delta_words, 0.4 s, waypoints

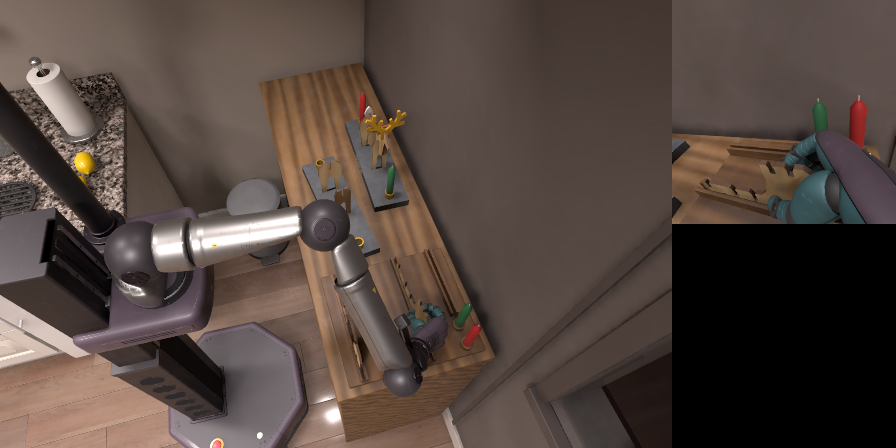R 167 1049 415, -19 65 74, 97 0 25, 18, tips 15 30 124, 21 63 125, 4 63 125, -12 65 122, -28 67 109. Base. Camera 1142, -3 84 54, 100 4 0

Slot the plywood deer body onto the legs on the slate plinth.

R down 2 away 1 tipaway 0 close 5t501507499i500496499m500495498l500500500 B500500500
